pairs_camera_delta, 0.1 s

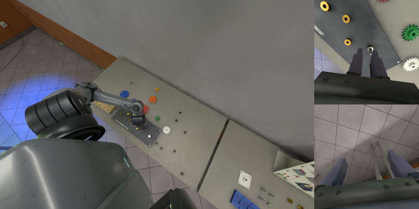R 145 762 598, 0 36 93, -59 -76 29, 94. L -113 166 829, 0 36 93, 99 -15 6, 22. Base. Head 54 69. Camera 928, 0 -36 -93

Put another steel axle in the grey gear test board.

R: position x=-1 y=+0 z=+1 | L: position x=-37 y=-24 z=+8 rotation rx=+0.0 ry=-2.0 rz=-5.1 grip=+5 | base forward=+0 left=+0 turn_left=+0.0 | head pan=-0.2 tilt=+0.0
